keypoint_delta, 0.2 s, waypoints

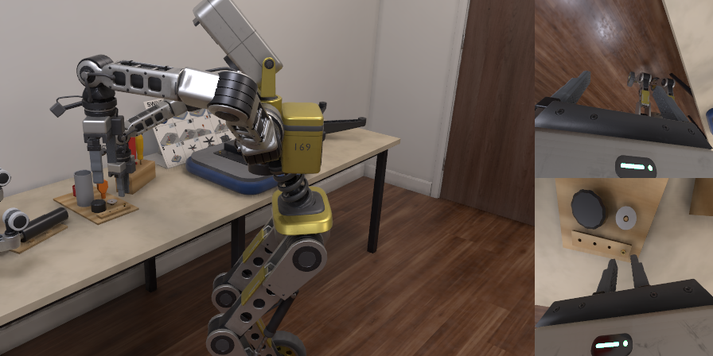R -486 793 1788, 0 100 0, 24 0 97, 24. L -341 441 1122, 0 100 0, -3 0 100, 110. Base. Camera 1528, 1 38 93, 100 -2 0

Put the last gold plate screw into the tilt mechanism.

R499523499500499501500499501 L499501500 B500500500
